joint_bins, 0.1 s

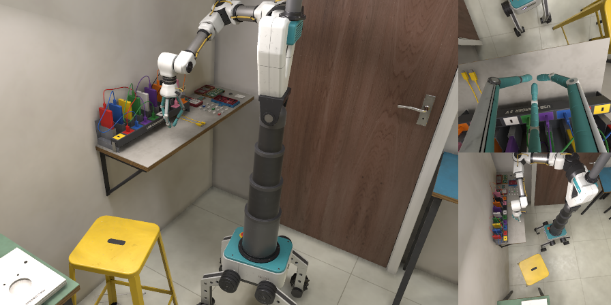R joints 85 34 -118 113 72 -64 46, 488 -88 907, 1 0 -100, 78 63 1, 13, tips 0 -13 199, 11 6 199, -11 6 199. Torso joints 518. Base. Camera -279 1326 1737, 27 -81 -52, -94 -34 4

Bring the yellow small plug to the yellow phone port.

130 140 124 134 125 131 109 19 128 128 128 128 128 128 128 128 128 128 128 128 128
